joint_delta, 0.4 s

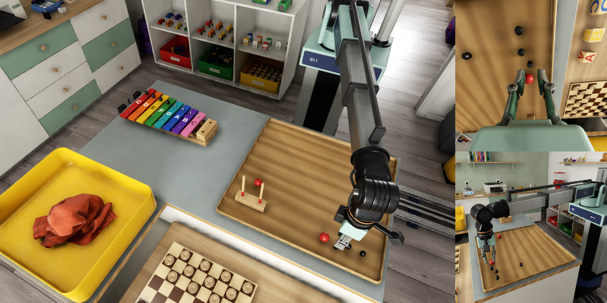R joints -15 90 212 212 0 -90 109, 903 230 68, 0 0 -100, 100 -7 0, 24. Torso joints 607. Camera 1326 92 812, -58 -29 -76, -45 89 0

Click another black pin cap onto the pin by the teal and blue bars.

R499493500500502508501500
